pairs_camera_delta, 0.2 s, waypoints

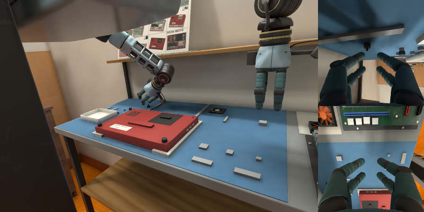R 273 -11 423, 11 95 30, -57 31 -76, 26, tips 19 -21 131, 19 21 131, -19 21 131, -19 -21 131. L -71 -35 894, -45 46 76, -74 27 -61, 25, tips 18 21 131, 19 -20 131, -19 -20 131, -19 21 131. Base. Camera 1073, -11 -95 -30

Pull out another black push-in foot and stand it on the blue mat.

R: position x=-1 y=+0 z=+1 rotation rx=-0.3 ry=+0.4 rz=+0.2 grip=+1 thumb thumb_x=+0 thumb_y=+0 thumb_z=+0 index index_x=+0 index_y=-1 index_z=+0 middle middle_x=+0 middle_y=-1 middle_z=+0 ring ring_x=+0 ring_y=+0 ring_z=+0 | L: position x=+7 y=+3 z=+5 rotation rx=+0.1 ry=+0.4 rz=+0.0 grip=+1 index index_x=+0 index_y=+0 index_z=+0 middle middle_x=+0 middle_y=+0 middle_z=+0 ring ring_x=+0 ring_y=+0 ring_z=+0 | base forward=+0 left=+0 turn_left=+0.0
